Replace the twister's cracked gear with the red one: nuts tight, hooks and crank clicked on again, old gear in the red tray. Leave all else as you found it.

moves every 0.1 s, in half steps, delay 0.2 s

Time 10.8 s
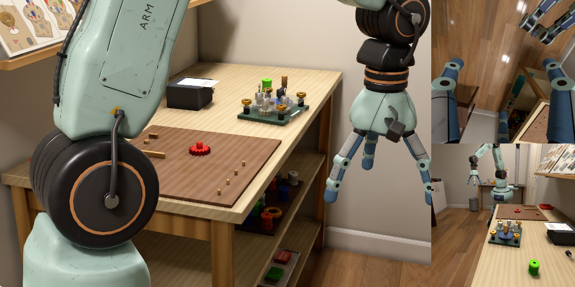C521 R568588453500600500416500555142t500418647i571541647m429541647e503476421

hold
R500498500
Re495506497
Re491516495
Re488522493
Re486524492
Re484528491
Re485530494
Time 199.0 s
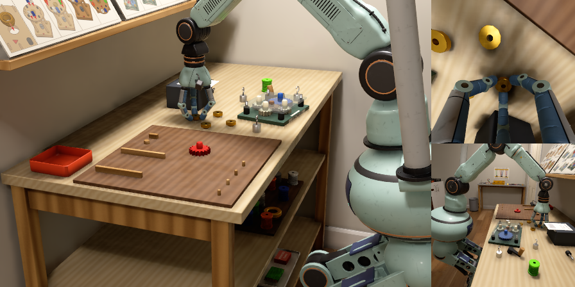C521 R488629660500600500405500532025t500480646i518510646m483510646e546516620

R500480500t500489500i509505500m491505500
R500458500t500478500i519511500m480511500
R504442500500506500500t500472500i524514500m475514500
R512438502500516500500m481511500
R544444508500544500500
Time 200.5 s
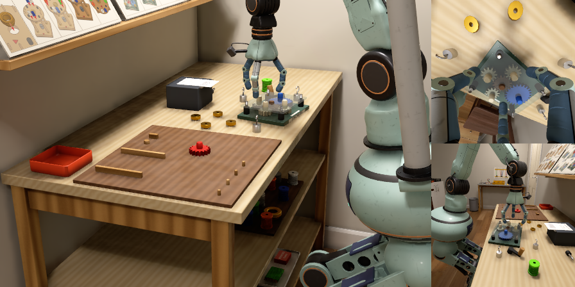C521 R539612668499600500539500592090t500447647i546527647m455526647e574495612

hold
hold
hold
Rm499500500
Rt500491500i508504500m492505500
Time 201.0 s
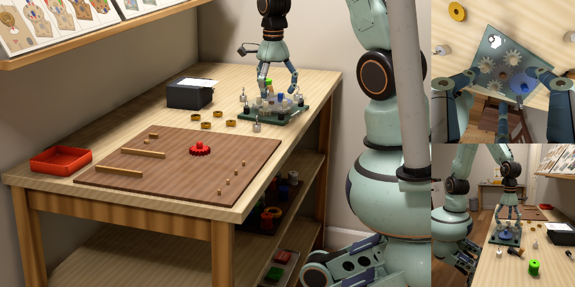C521 R544613669500600501549499587090t500447647i546527647m455526647e576494611

Rt500471497i525514497m475514497
Rt500458490i540523489m460523489
Rt500456481i540523482m460523482
Ri527516484m473516484
Rt500486490
Rt500491493
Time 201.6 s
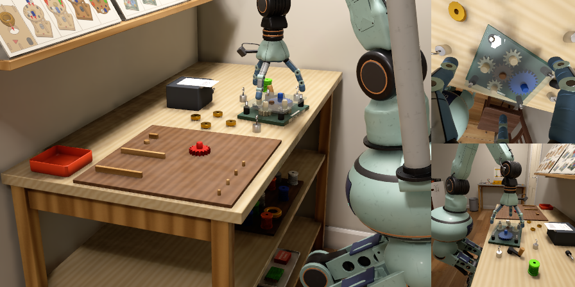C521 R544613669500600501549499587142t500405638i583548639m418548639e576494611

Rt500493494
hold
R500502500t500506504i494496504m506496504
R501516503t500512509i488493508m511493508
R501532503m510494508
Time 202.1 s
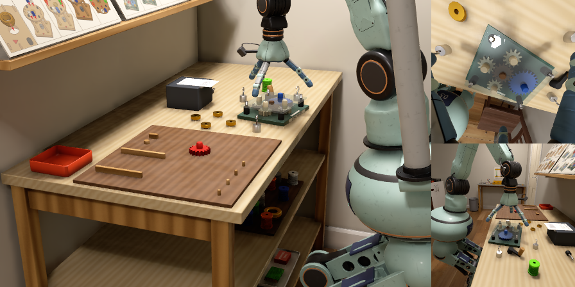C521 R544613669500600501549499587142t500391628i596556629m405555629e576494611

R500540500i497498502m504498503
R501538498t500503503i497498502m503498502
R500530500t500502501i495497503m506497503
R500524500t500500499i499499501m502499501
R500514500t500501500i500500501
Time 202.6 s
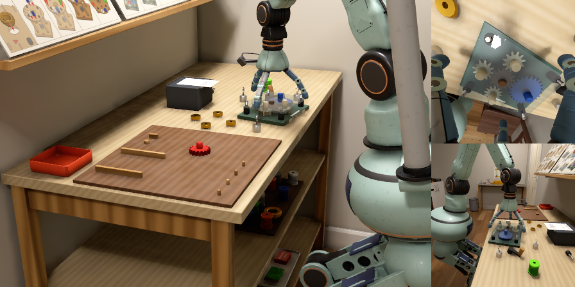C521 R544621669500600500549499587142t500403637i585549636m415549637e573496615

hold
hold
hold
Rt500503503i494496505m503498503
Ri493496505
Rt500504503i493496504m504498503
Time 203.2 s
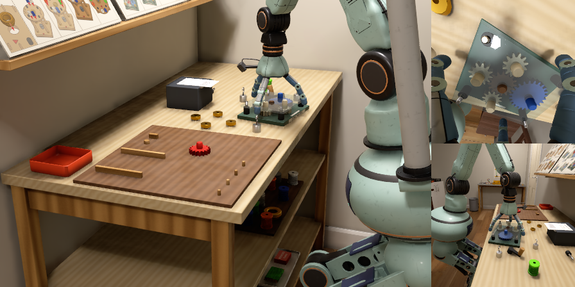C521 R544624669500600501549499587142t500404637i583548638m418548638e572497617

Rt500505503i493497504m505497503
Rt500505503i495498503m505497503
Ri501501500m504498503
Rt500503502m499501499
Rt500503502m499501499
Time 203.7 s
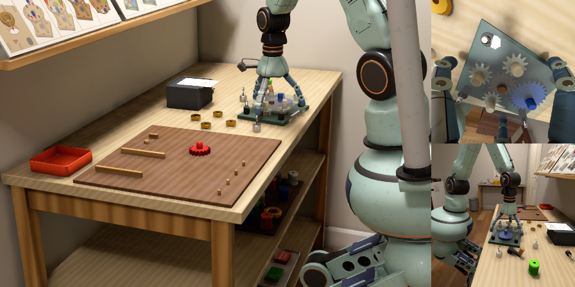C521 R544624669500600501549499587142t500411643i576544643m422545642e572497617

Rt500504502
Rt500504502
hold
hold
Rt500501501
hold
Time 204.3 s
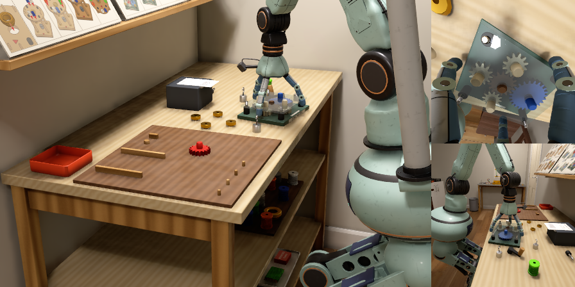C521 R544624669500600501549499587142t500417646i578545643m421546641e572497617

Rt500497499i497498502
Rt500502500i490494504m506496503
Rt500509502i482489507m515491507
Rt500517504i473485508m524486509
Rt500516504i473486508m525487509
Ri472487507m525488508
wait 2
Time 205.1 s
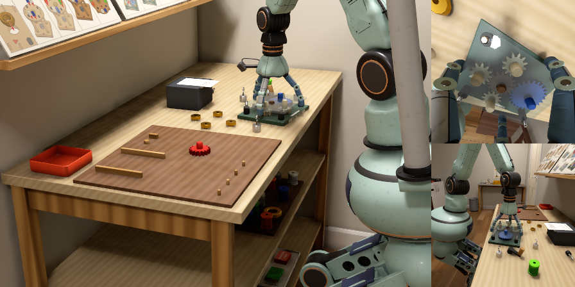C521 R544624669500600501549499587142t500424648i573540645m424542643e572497617

hold
R501494498
R500484500
R500468500
R498452499500498500500
R481450492500488500500
R461456484500478500500i473489507m525490508
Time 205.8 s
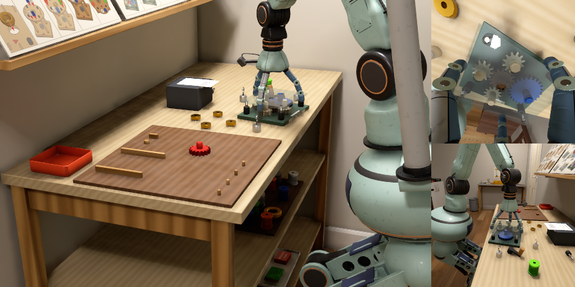C521 R544619669500600501549499587142t500423648i573540645m423542643e573496615

R437468473498466499500
R419478465498456499500
R412494461500450500500
R410504460499450502500
R410514460499450502500m526490508
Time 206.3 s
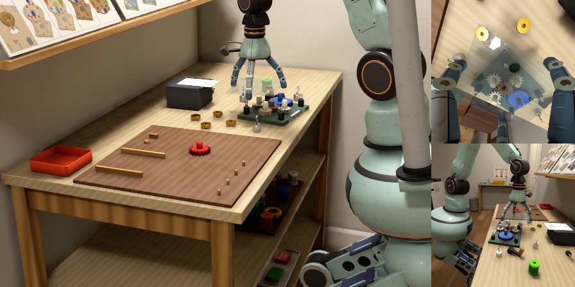C521 R529610663501600500520499598142t500423648i573540645m423542643e573494610

R412526461499450502500
R421544466499450502500
R431558472499454502500
R456562481499464502500
R478558490499476502500t500512503i473489507m527491508
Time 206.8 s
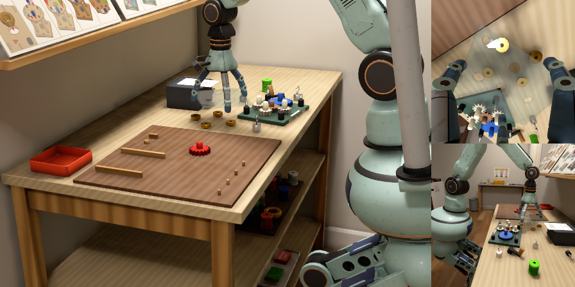C521 R505617653501600500473500596142t500423648i573540645m423542643e562501611

R493544496
R498528499
R502514501502500501500
hold
hold
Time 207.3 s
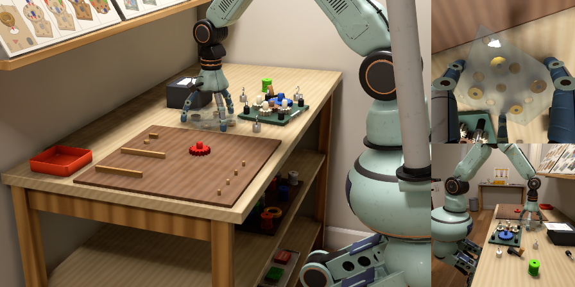C521 R500629651500600500459500591142t500423648i573540645m423542643e553508615

R502504501498500499500t500508502i479492506m520493507
Rt500503501i493497503m507498503
Rt500499500i501501500m499501499
Rt500497499i502501499m497502498
R500494500500498500500t500495498i503502498m496502497
R500482500t500482490i511507492m488508491
R503470499t500484491i509507492m490507492
